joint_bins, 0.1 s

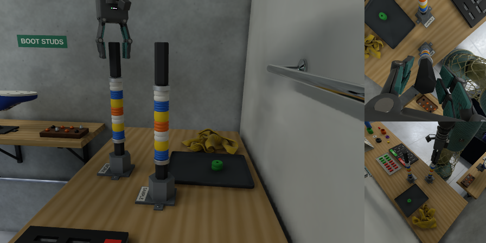R joints 166 34 16 114 140 66 131, 619 -311 386, 0 0 -100, -98 21 0, 56. Torso joints 585. Base. Camera 302 -1048 404, 59 76 -28, 79 -61 2

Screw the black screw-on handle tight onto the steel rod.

128 129 129 128 128 129 129 128 128 128 128 128
